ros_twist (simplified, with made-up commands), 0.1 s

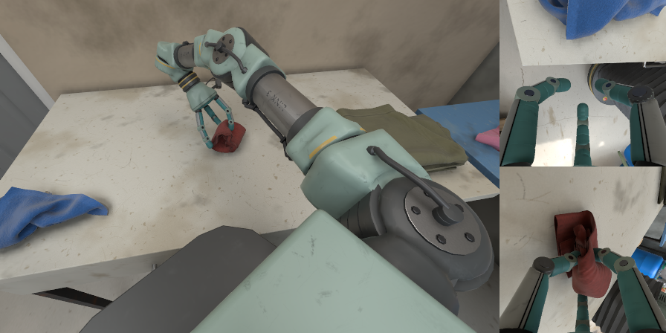R 520 -339 824, -62 -21 -75, -78 27 57, 55, tips 0 -9 146, 15 11 150, -70 40 147. L 491 297 898, 0 -26 -97, -1 -97 25, 39, tips 0 28 146, 24 -14 147, -24 -14 146. Base. Head -42 50. Camera 84 -51 1260, 47 -43 -77, -67 -74 0

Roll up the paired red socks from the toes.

right_twist: {linear: {x: 0.000, y: 0.000, z: 0.000}, angular: {x: 0.00, y: 0.00, z: 0.00}}
right_gripper: {position: 0.057}
right_thumb: {thumb_x: 0.000, thumb_y: -0.121, thumb_z: 0.019}
right_index: {index_x: 0.158, index_y: 0.098, index_z: 0.045}
right_middle: {middle_x: 0.000, middle_y: 0.000, middle_z: 0.000}
left_twist: {linear: {x: 0.000, y: 0.000, z: 0.000}, angular: {x: 0.00, y: 0.00, z: 0.00}}
left_gripper: {position: 0.039}
left_thumb: {thumb_x: 0.000, thumb_y: 0.000, thumb_z: 0.000}
left_index: {index_x: 0.000, index_y: 0.000, index_z: 0.000}
left_middle: {middle_x: 0.000, middle_y: 0.000, middle_z: 0.000}
cmd_vel: {linear: {x: 0.000, y: 0.000}, angular: {z: 0.00}}
head: {pan: 0.00, tilt: 0.00}
